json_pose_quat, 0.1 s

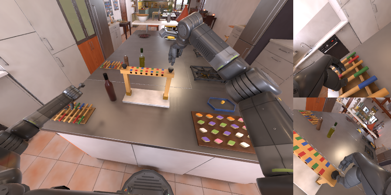R 655 -111 335, 0 0 -100, 100 5 0, 20, tips 15 29 124, 24 64 125, 7 65 126, -10 40 66, -21 39 60. L 472 576 66, 2 19 -98, -9 -98 -19, 20, tips 15 -29 124, 24 -64 125, 6 -64 126, -10 -40 66, -21 -39 59. Base. Head 4 45. Camera 74 7 604, 70 4 -71, 6 -100 0
{"right": {"position": [0.655, -0.111, 0.335], "rotation": [0.001, -0.688, -0.726, 0.002], "gripper": 0.020, "thumb": [0.015, 0.029, 0.124], "index": [0.024, 0.064, 0.125], "middle": [0.007, 0.065, 0.126], "ring": [-0.010, 0.040, 0.066], "little": [-0.021, 0.039, 0.060]}, "left": {"position": [0.472, 0.576, 0.066], "rotation": [0.097, -0.994, 0.044, -0.005], "gripper": 0.020, "thumb": [0.015, -0.029, 0.124], "index": [0.024, -0.064, 0.125], "middle": [0.006, -0.064, 0.126], "ring": [-0.010, -0.040, 0.066], "little": [-0.021, -0.039, 0.059]}, "base": [0.000, 0.000, 0.000], "head": [0.063, 0.786]}

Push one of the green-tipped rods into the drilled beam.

{"right": {"thumb": [0.015, 0.029, 0.125], "index": [0.024, 0.065, 0.125], "middle": [0.007, 0.065, 0.125], "little": [-0.021, 0.039, 0.059]}, "left": {"position": [0.470, 0.573, 0.040], "gripper": 0.019, "thumb": [0.015, -0.030, 0.124], "index": [0.024, -0.064, 0.126], "middle": [0.006, -0.063, 0.125], "ring": [-0.010, -0.041, 0.067]}, "head": [0.060, 0.786]}
